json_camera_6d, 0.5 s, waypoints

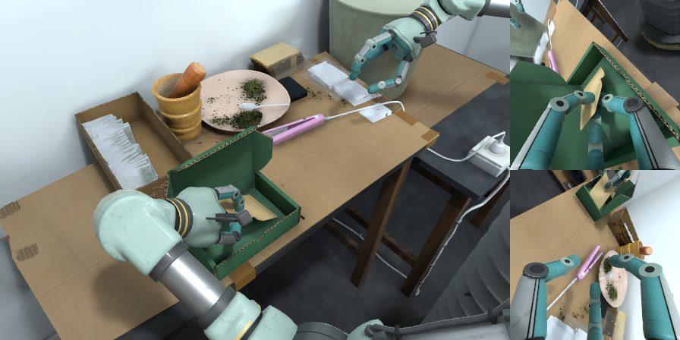R 231 -202 831, -74 67 11, -65 -75 14, 51, tips 0 -34 146, 29 17 147, -29 17 147. L -35 75 676, 50 4 87, 45 84 -30, 2, tips 0 9 145, 8 -4 145, -8 -3 144. Base. Camera 619, -2 -69 -72
{"right": {"position": [0.231, -0.202, 0.831], "rotation": [-0.175, -0.028, -0.984, -0.652, -0.746, 0.137], "gripper": 0.051, "thumb": [0.000, -0.034, 0.146], "index": [0.029, 0.017, 0.147], "middle": [-0.029, 0.017, 0.147]}, "left": {"position": [-0.035, 0.075, 0.676], "rotation": [0.739, -0.541, -0.402, 0.454, 0.840, -0.296], "gripper": 0.002, "thumb": [0.000, 0.009, 0.145], "index": [0.008, -0.004, 0.145], "middle": [-0.008, -0.003, 0.144]}, "base": [0.000, 0.000, 0.000]}

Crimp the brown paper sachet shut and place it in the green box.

{"right": {"position": [0.231, -0.202, 0.831], "rotation": [-0.174, -0.029, -0.984, -0.652, -0.746, 0.137], "gripper": 0.051, "thumb": [0.000, -0.034, 0.146], "index": [0.029, 0.017, 0.147], "middle": [-0.029, 0.017, 0.147]}, "left": {"position": [-0.042, 0.092, 0.692], "rotation": [0.697, -0.540, -0.472, 0.478, 0.841, -0.255], "gripper": 0.000, "thumb": [0.000, 0.007, 0.144], "index": [0.001, -0.001, 0.142], "middle": [-0.003, -0.001, 0.142]}, "base": [0.000, 0.000, 0.000]}
